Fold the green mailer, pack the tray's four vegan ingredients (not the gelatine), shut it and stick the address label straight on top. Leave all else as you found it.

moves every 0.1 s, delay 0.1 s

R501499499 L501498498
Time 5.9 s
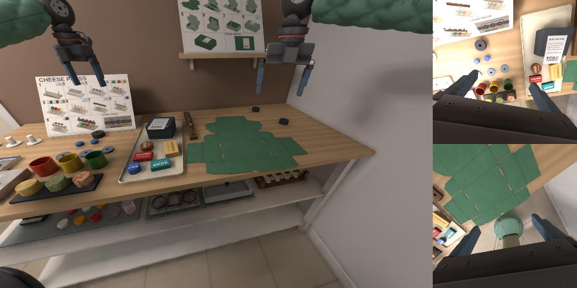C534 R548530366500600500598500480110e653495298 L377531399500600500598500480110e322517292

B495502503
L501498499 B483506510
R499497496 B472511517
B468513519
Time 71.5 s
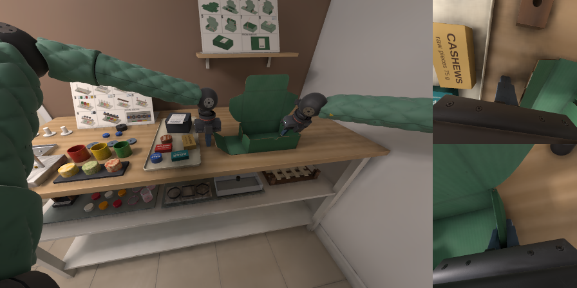C534 R586593411493587549599499515008e673529289 L490597391500600500599500516000e377501350

L512497501500500499500
L514494501501500492500
L515493501503500485500
L516494502503500480500e479520497
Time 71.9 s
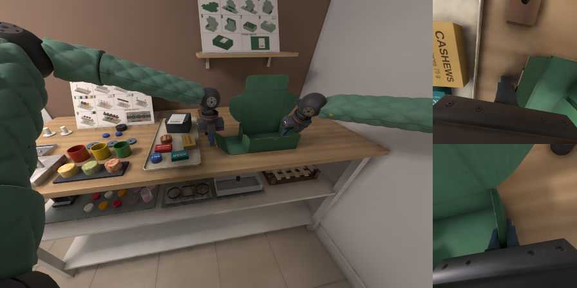C534 R586593411493587549599500515008e672529289 L495596392507600501598492516000e375504350

L519497503503500478500
L524499504504500477500
L526499504504500478510
L519492502502500485500
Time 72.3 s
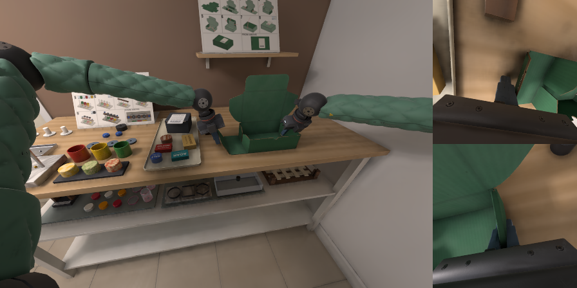C534 R586593411493587549599499515008e673529289 L505595394539592506591461514000e367514349

L511484500501500492522
L512477500502500492500e500503501
L516476501502500489509e500506502
L521480502502500485500e499513504
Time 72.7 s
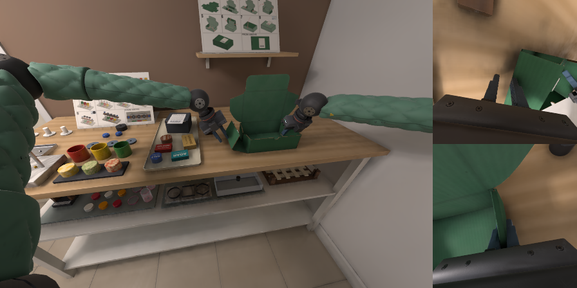C534 R587593411493587549599499515008e673529289 L510588395553585509584447513033e364516348

L524487503502500485503
L526491503502500488500
L525493502502500492500
L524493502501500499500
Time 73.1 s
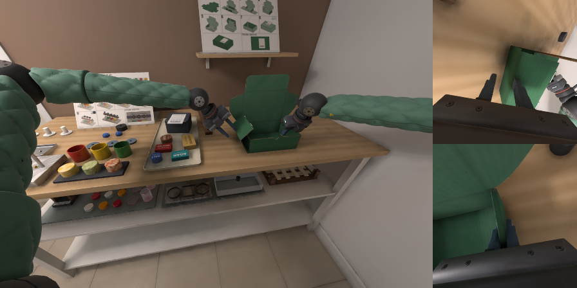C534 R587593411493587550599499515008e673529289 L520582396568572511571431512036e365520350

L523492502499500505509
L522493502498500510500e540479517
L520495501499500514508
L518500502503497516500
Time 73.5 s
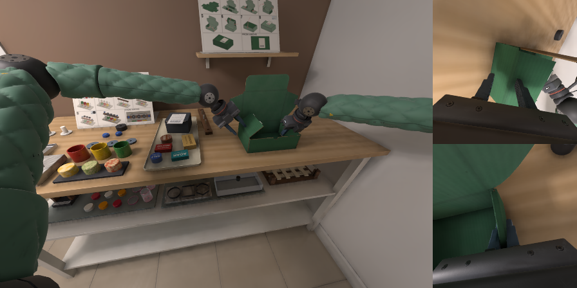C534 R586593411493587549599500515008e673529289 L529579398562578510577437512053e379511355

L514506503507494518494
L507510505512491521500
L501512507517490524483e564450499
L497513508519492527500e571451496
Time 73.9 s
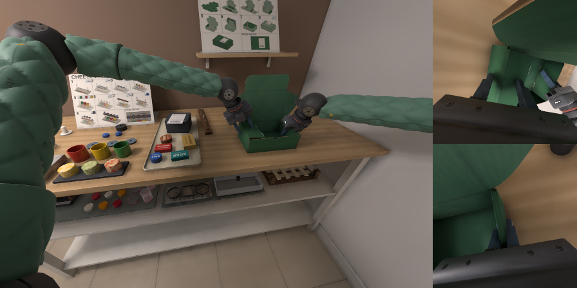C534 R586593411493587550599499515008e673529289 L534582400537590525590459514039e400491355

L497513509519493528497e576461497
L496515508515495524500e564482503
L496516505509498519500e542507512
L496517502504499513500e527516514
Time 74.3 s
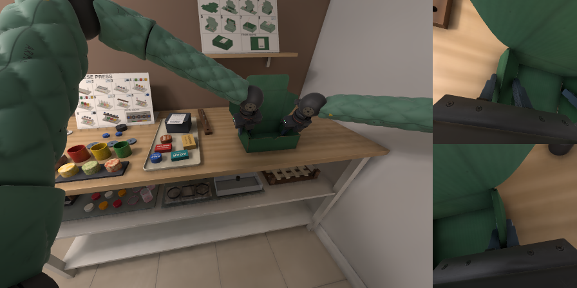C534 R586593411493587550599499514008e671529290 L533588403501588548598491516034e423481355

L497514500501500507500
L498507499500500503500
L497504499500500501490
L496501499500500501490
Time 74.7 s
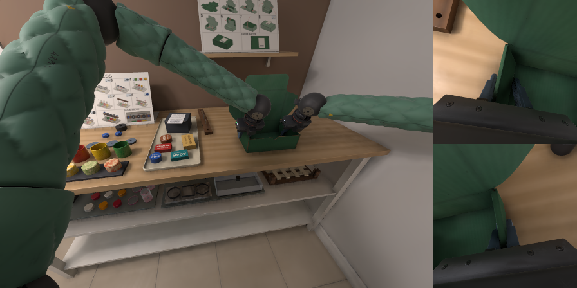C534 R586593411493587550599499515008e672529289 L533592403492587550599500516035e428483357

L495499499500500501483
L494498499
L494497499500499500490
L493497499500499500490
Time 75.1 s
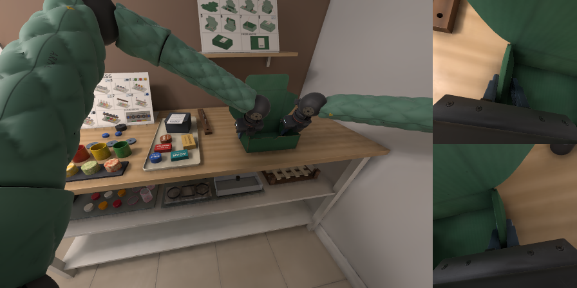C534 R586593411493587550599500515008e672529289 L531592403492587549599500515021e426483356

L495497499500500500490
L496498499500500501491
L498498499500500501493
L499499499500500500494
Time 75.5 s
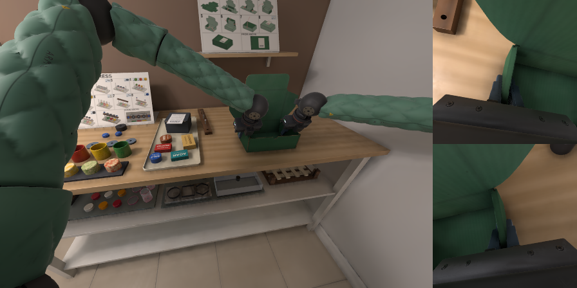C534 R586593411492587549599500515008e672529289 L530592403492587549599500515013e425482356

L498499499500499500494
L498498500500499500495
L499498500501500500495
hold
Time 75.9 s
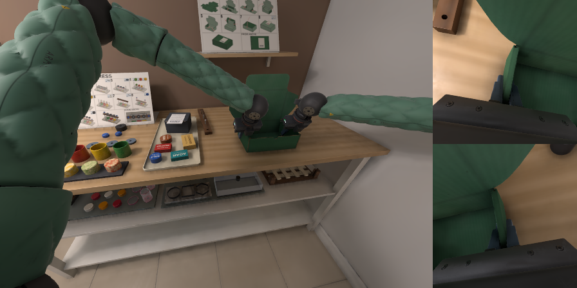C534 R586593411493587549599500515008e672529289 L530592403492587549599500515009e425483356

L500498499500499500500
hold
hold
hold
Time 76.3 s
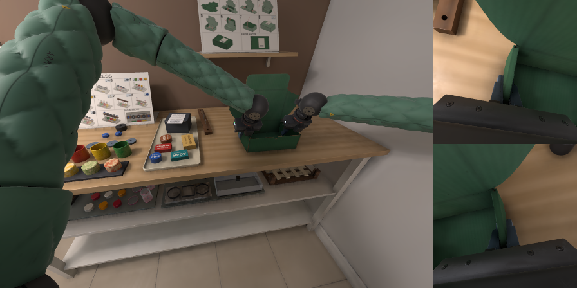C534 R586593411492587550599500515008e672529289 L530592403492587549599501515008e425483356

hold
hold
R499503501500500499508 L500503502501500499508
R499507503 L501509503
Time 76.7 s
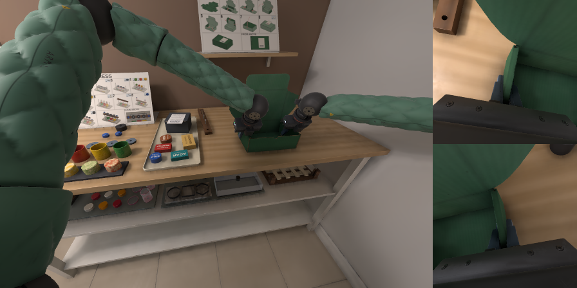C534 R586593411493586550599500515008e672529289 L530592403492587549599501515008e425483357

R499510503 L500511503500500500500e509510508
R499515502 L500515502500501500508e510511508
R500518502499500499500 L500518502499500501500e509513508
R500520502499500498500 L499520502
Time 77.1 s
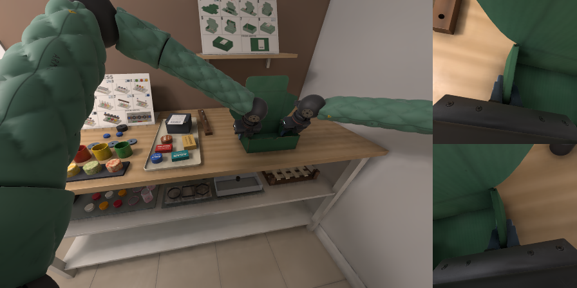C534 R586595413493586550599499514009e672530292 L531595405492587549599501514010e427485360

R501521502500500497508 L498519503502500503500e510515509
R501521503502500497500 L498519504e509516510
Le510513508
L498518504504500503500
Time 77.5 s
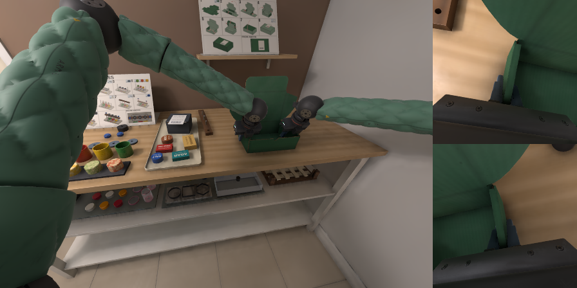C534 R587596413494588548599498515010e672531294 L531596405492588546599501514010e426489362

hold
R501519504503501498510 L498518504504500503510
R501519504503501498507 L498518505504500503507
hold
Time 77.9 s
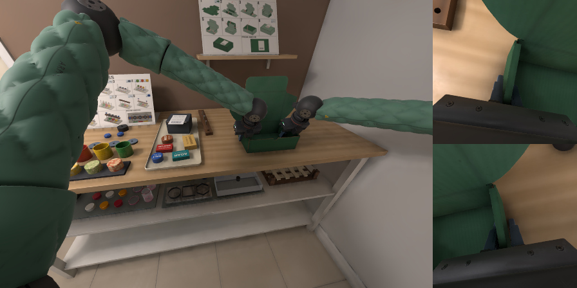C534 R587596414495588547599497515020e671530294 L531596405492589546599501514010e426489363

hold
R500517504 L498517505
R499514504504501502500 L499513505506499501500
R498510504504501503500 L500509505506499500500
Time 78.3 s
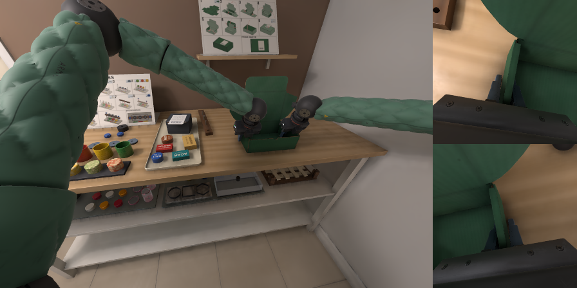C534 R587596413496589546599497515017e671530294 L531596405493589545599501514016e425489363

R498506504 L499505505
R499503504 L499502505505499501500
R499503503 L498502503
hold
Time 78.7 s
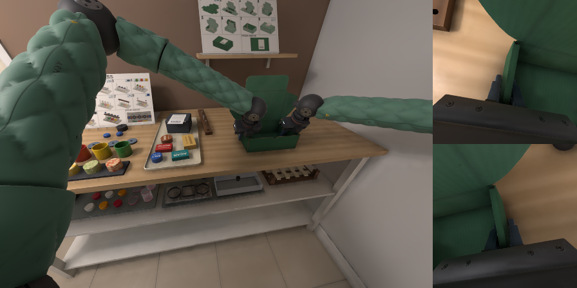C534 R587595413494588547599499514017e671530292 L531595405494588547599499513016e424488360

R498503500503500501500 L498503500
hold
hold
R498501500502500500521 L498500500502500501521
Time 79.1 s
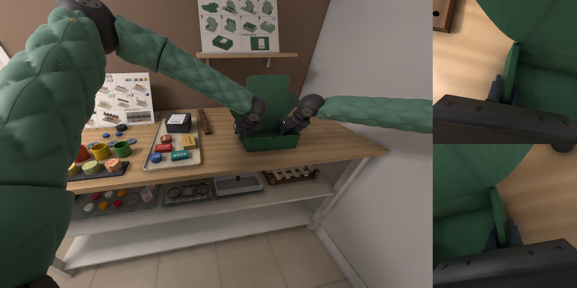C534 R586595412493587548599500514017e672530291 L531595404493587548599500514016e424488360

R499496499e499498501 L498495498
R500485492 L500484492
R501471484501501500497 L501471484e503486492
R506456479498505501500 L501458475e499479487
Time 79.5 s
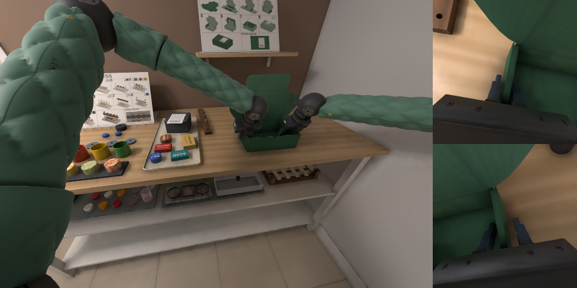C534 R586591410493587549599500514038e673526286 L531590402493587549599500514016e423483356

R513449480495510503500 L498450471e493477484
R521456492491517505497 L481456475498499499500e476485485
R527466504487524507500 L462467484495499499500e458494486
R528472511484527508500 L447484495493500499500e446506489
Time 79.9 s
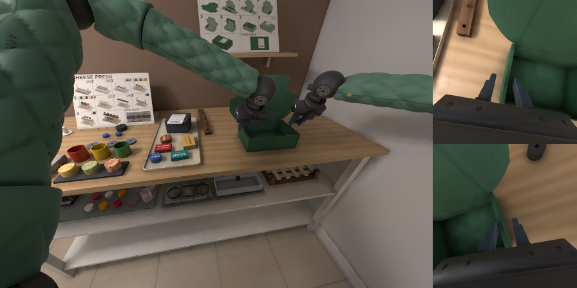C534 R594572405497591541600506494032e672519284 L526572392493587548599500514037e410474348

R528476512485527508500 L440499504492500499532e443517493
R530475512485527508500 L436505507492500499500e440523492
R529476510485526508500 L439505506493500499500e444524490
R530475510485527508497 L438505505493500500500e445526487
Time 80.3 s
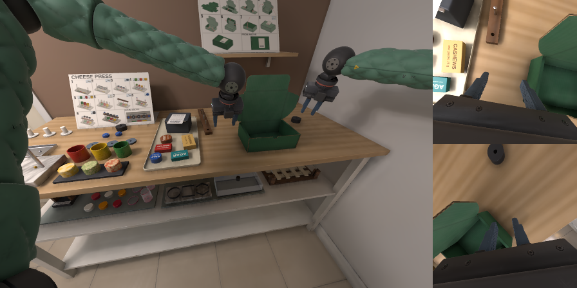C534 R607561410497598520588512453032e668514288 L501571393495592538599500514069e384481341

R530475511486527508500 L437505506493500500500e447527485
R526478510487523507500 L438507507493499499500e450528484
R522482508489519505500 L437506507493499499500e452529482
R512489504494512503500 L437506507493500499500e455530480
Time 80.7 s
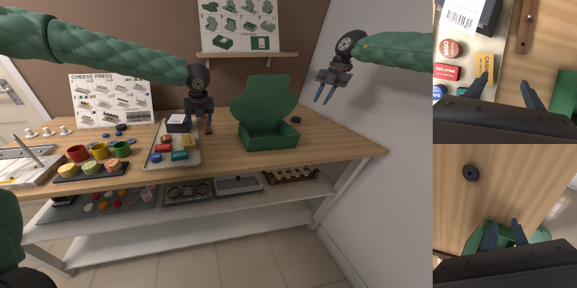C534 R620552415489599501563508423029e663511294 L475573396496596528599500514069e359493332

L439506506493500499500e457539482
L441506505493500500500e457555487
L443508506493500500500e463553488
L458512505495500500500
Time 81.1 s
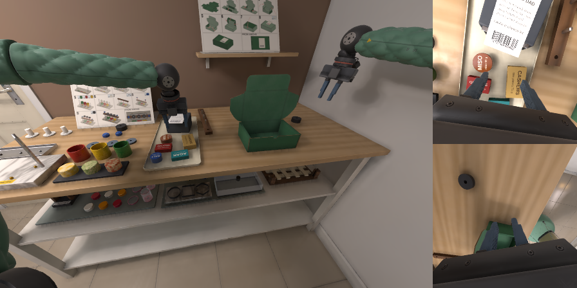C534 R622550416488599499557506418029e663511295 L449576399498598518599500514069e340512323

L474513503497500500500
L489508500
hold
L501499499
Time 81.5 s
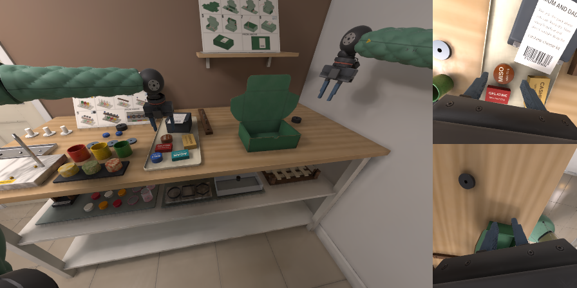C534 R622550416488599499557506418029e663511294 L439581400498599514599500514069e336517320

hold
hold
hold
R501499499 L501498498
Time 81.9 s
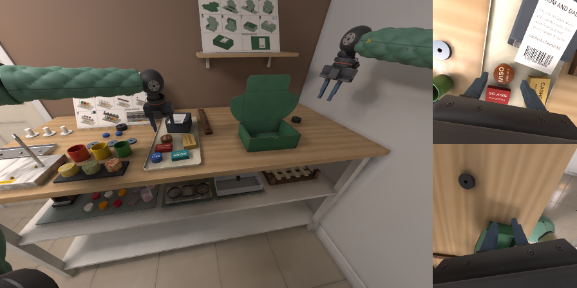C534 R622550416488599499557506418029e663511294 L439581400498599514599500514069e336517320

R502499499 L502498498
hold
hold
hold
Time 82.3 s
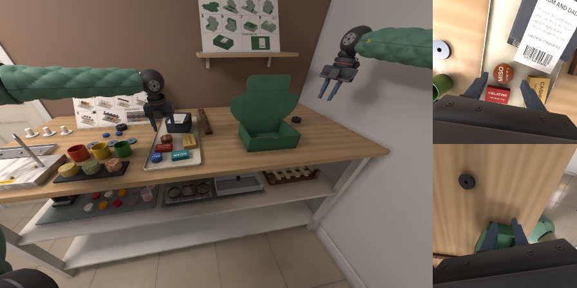C534 R622550416488599499557506418029e663511294 L439581400498599514599500514069e336517320

L500508498
L500519498
L499526498
L500526499e503507508
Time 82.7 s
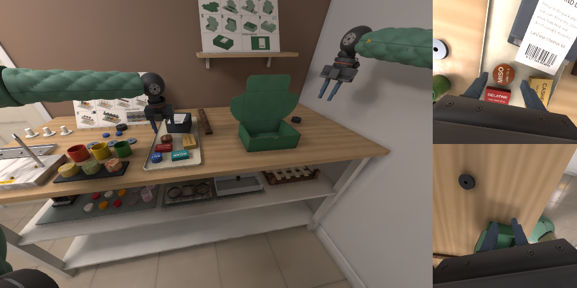C534 R622550416488599499557506418029e663511295 L439587400498599514599500514069e336520321

L500521498e504506508
L501513498e503508508
L501506498
hold
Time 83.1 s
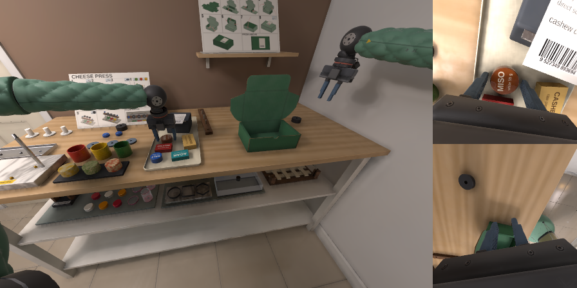C534 R622550416488599499557506418029e663511294 L439596399498599514599500514069e336523322

hold
L500498499500500500497
L500498500500499500496
hold
L501498499501500500497
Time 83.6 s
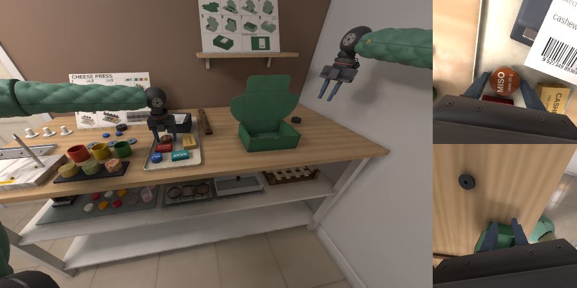C534 R622550416488599499557506418029e663511294 L439596399498599514599500515065e336523322

hold
L500498499500500500497
L500499499
L500499499500500500497
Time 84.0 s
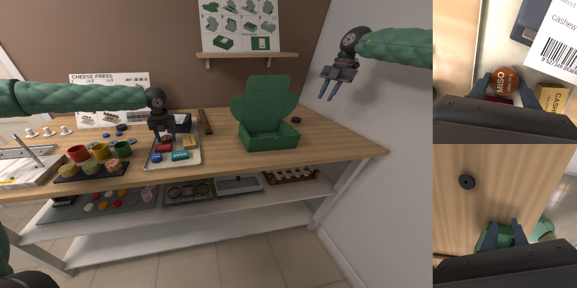C534 R622550416488599499557506418029e663511294 L439596399498599514599500515060e336523322

hold
L501498499500500500497
hold
L500498499500500500497
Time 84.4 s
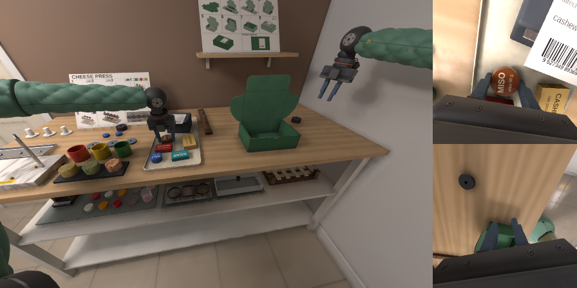C534 R622550416488599499557506418029e663511294 L439596399498599514599500515055e336523322

L500496498
L500486498
L501474499
L501465499
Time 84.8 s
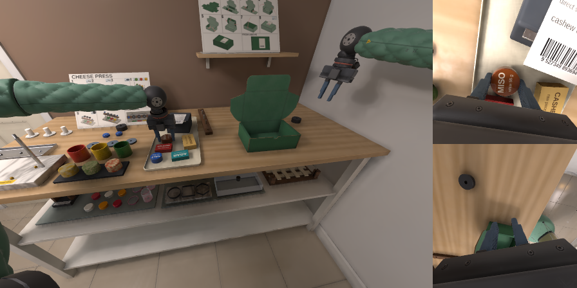C534 R622550416488599499557506418029e663511294 L439592399498599514599500515055e335522321

L501464499e506487502
L500477499
L500491499
hold
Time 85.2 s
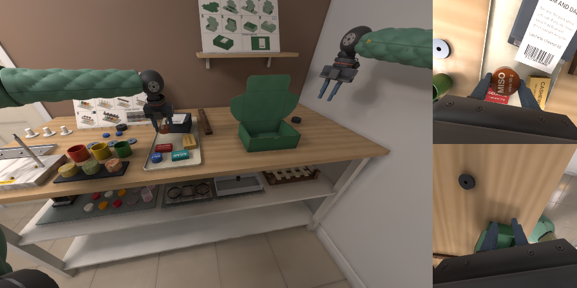C534 R622550416488599499557506418029e663511295 L439581399498599514599500515055e335519320

hold
L511491499
L525483499
L541483499e531479528
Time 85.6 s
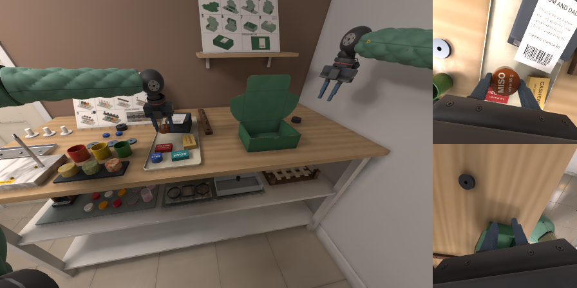C534 R622550416488599499557506418029e664511294 L442579399498599514599500515055e339517323

L553488498e540476534
L559492498e546477537
L561494499e549479537
L562494499e553481537
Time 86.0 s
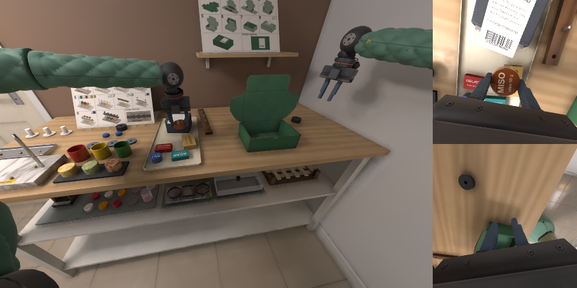C534 R622550416488599499557506418029e663511294 L464575399498599514599500515055e356506336

L561494499e554484535
L562494498e557486533
R500498498 L561495498e557488530
L563496498e560491529
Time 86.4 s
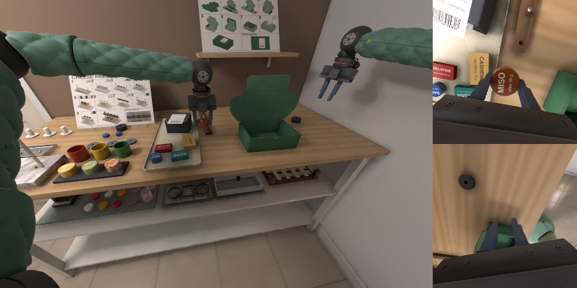C534 R622550416488599499557506418029e663511294 L491573399497599514599501515055e378498348

L563496499e561493527
L561497499e560496524
L560498499e560499522
L559500499e561502520
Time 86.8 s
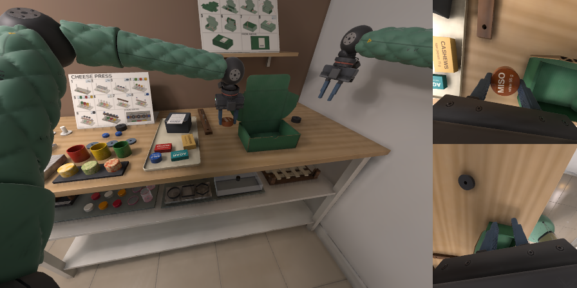C534 R622550415488599499557506418029e663511294 L518572399497599513599501515055e403494358

L561501499e563504518
L560503499e563506515
L560505499e564509513
L559506499e563512511
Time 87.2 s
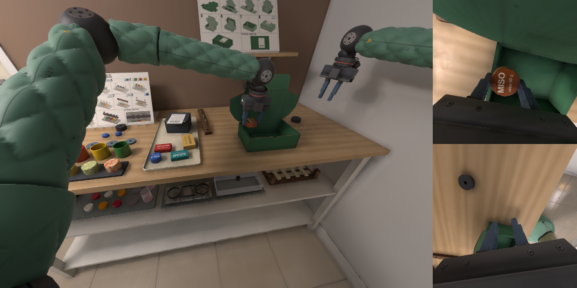C534 R622550415488599499557506418029e662510294 L545574399497599513599501515055e428494363

L558510499e563516510
L554518499e560521509
L545525499e552524508
L527532500e535526508
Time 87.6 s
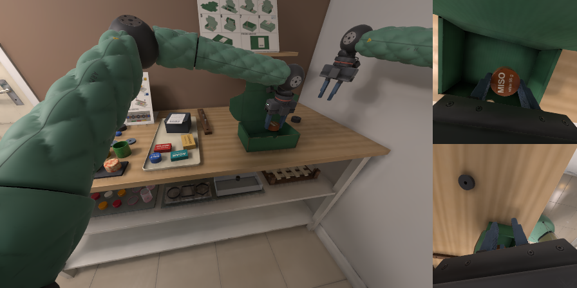C534 R622550415488599499557506418029e662510294 L570581399497599513599501515055e451499366

L510534500e520524508
L500528500
L498518499
L498509499
